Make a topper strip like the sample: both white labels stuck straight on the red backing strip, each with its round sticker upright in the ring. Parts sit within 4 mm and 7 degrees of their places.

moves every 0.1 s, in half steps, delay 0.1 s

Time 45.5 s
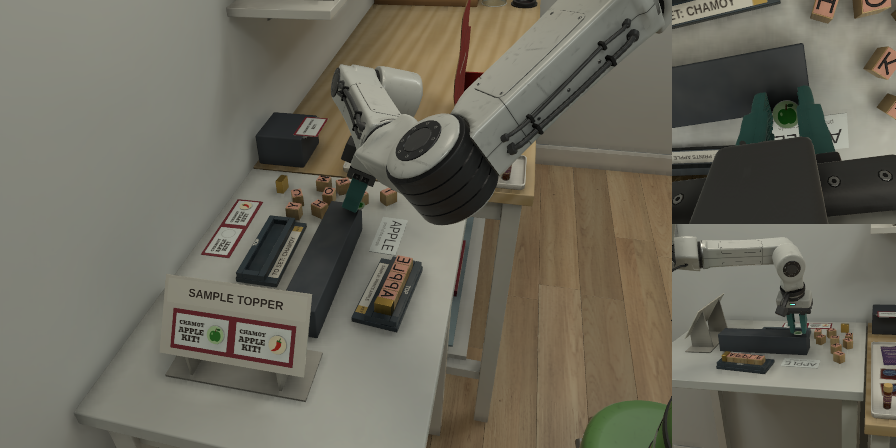C537 R502651475467594509526500596025e527582388

hold
R502498500
hold
hold
R474502502
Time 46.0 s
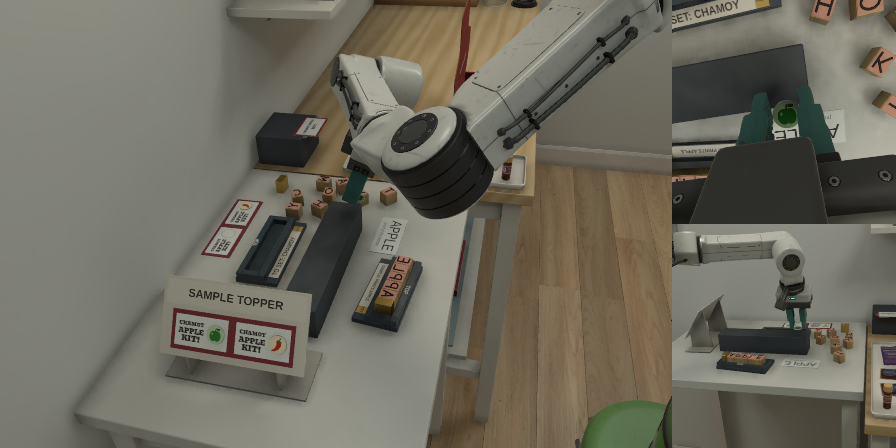C537 R502649475467594509526500596025e527581388

R445504506
R421506508
R407506509e478486524
R397506508e476486532
R395506508502498502500e475486536
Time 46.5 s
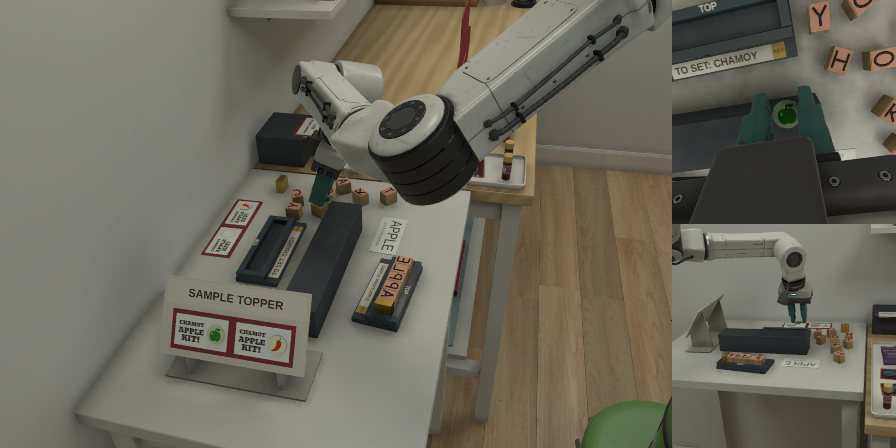C537 R481651477468594508526500596025e522578394

R397506508e475488542
R397506510500498500500e476488548
R397510510500498500500e478492557
R399516509e479494563
R403530507e483500571
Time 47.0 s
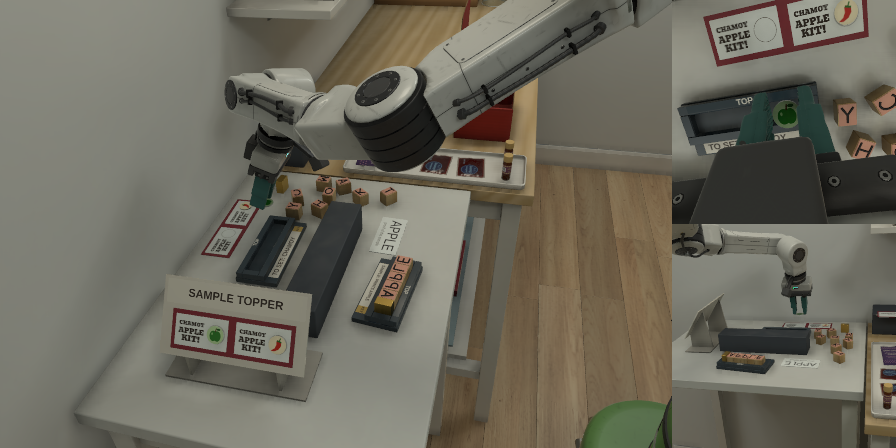C537 R454654480468594508524500597025e516576408

R411544508500498502500e488506581
R433550505e496510578
R456546503e501510566
R476528500
hold
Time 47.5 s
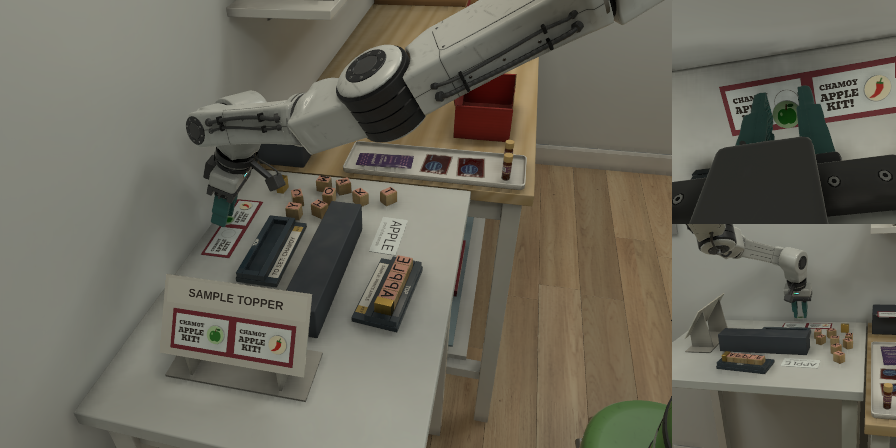C537 R438665481467594508524500597025e515577426

hold
hold
hold
R502516500
R502530500
R502530500
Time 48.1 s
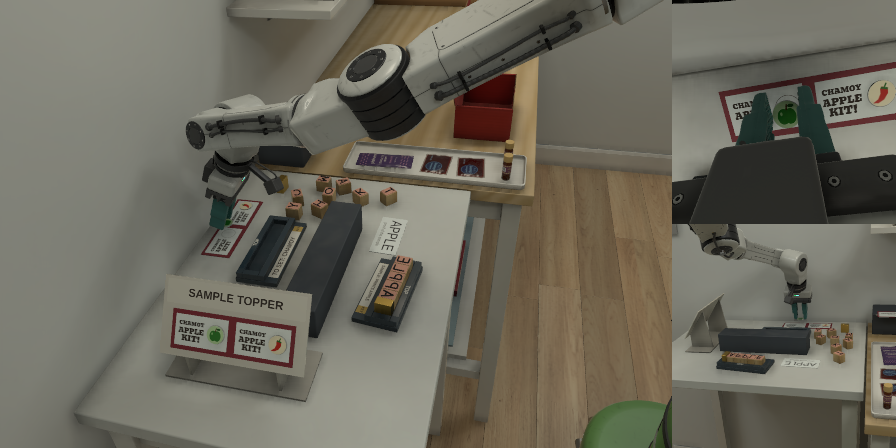C537 R438667481467594508524500597025e515579428

R500520500
hold
hold
hold
hold
